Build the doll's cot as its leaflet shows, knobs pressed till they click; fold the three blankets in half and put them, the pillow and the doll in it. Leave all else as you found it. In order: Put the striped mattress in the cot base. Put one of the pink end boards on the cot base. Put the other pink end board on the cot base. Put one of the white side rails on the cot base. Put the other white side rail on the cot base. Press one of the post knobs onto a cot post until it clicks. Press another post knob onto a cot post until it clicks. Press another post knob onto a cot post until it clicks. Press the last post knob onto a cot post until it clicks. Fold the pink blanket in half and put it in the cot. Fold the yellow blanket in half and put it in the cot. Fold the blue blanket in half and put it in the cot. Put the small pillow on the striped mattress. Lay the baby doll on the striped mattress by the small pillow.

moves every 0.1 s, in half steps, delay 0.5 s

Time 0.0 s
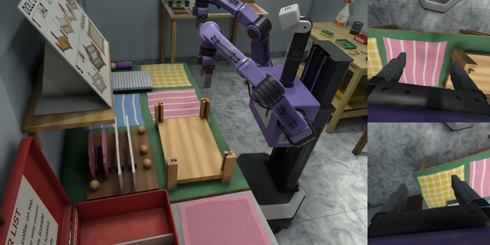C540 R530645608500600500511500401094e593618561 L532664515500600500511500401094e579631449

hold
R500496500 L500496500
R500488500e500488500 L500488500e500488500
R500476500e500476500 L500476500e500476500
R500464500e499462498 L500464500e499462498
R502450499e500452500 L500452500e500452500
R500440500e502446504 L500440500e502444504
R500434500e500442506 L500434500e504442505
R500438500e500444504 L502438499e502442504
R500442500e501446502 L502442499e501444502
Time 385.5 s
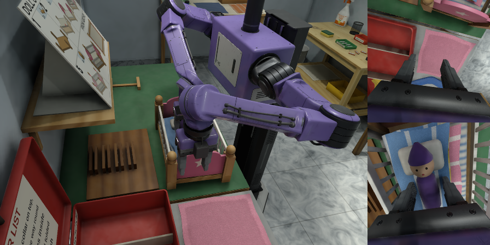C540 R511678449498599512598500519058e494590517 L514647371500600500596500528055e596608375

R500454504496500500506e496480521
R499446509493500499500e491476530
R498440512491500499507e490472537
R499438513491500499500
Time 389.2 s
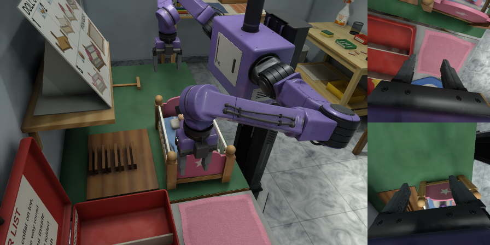C540 R489648511500600499598500520084e490584597 L513647372500600500596500528055e596608375

R473510600
R475510600
R477510599
R477508590
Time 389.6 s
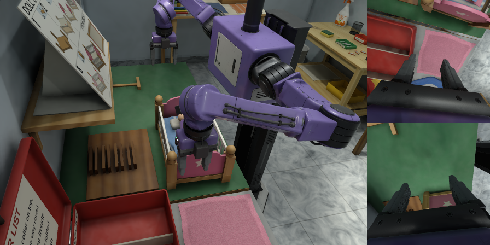C540 R485650527500600499598500520084e498595613 L514647371500600500596500528055e596608375

R479506578
R483506562
R489504546
R493502529
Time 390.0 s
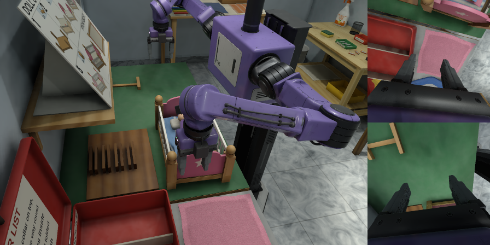C540 R481651544500600499598500520084e508610625 L513647372500600500596500528055e596608375

hold
R498500505500500500500
hold
hold
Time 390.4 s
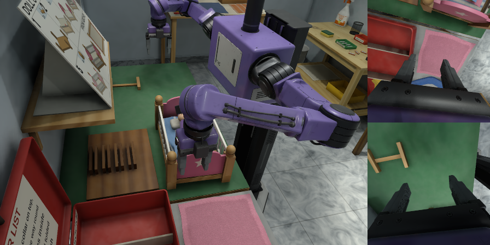C540 R478652556500600499598500520084e515621629 L513647372500600500596500528055e596608375

hold
hold
hold
hold
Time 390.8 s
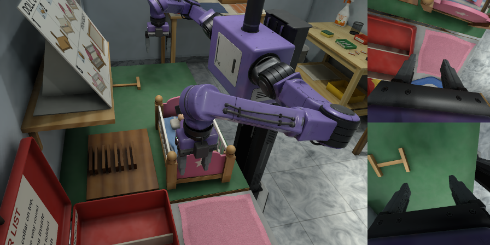C540 R478652559500600500598500520084e516623630 L513647371500600500596500528055e596608375

hold
hold
hold
hold
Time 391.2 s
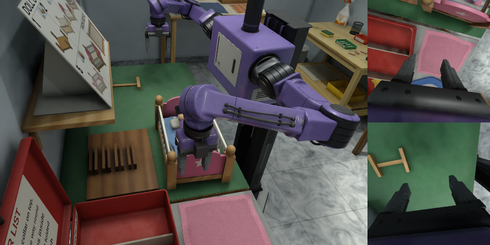C540 R478652559500600500598500520084e516623630 L513647372500600500596500528055e596608375

hold
hold
hold
hold
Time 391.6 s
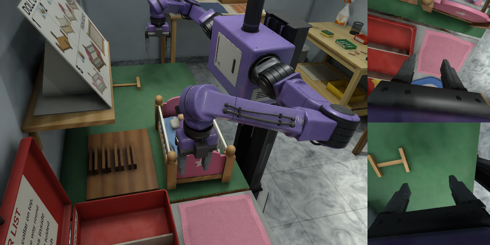C540 R478652559500600500598500520084e516623630 L513647372500600500596500528055e596608375

done
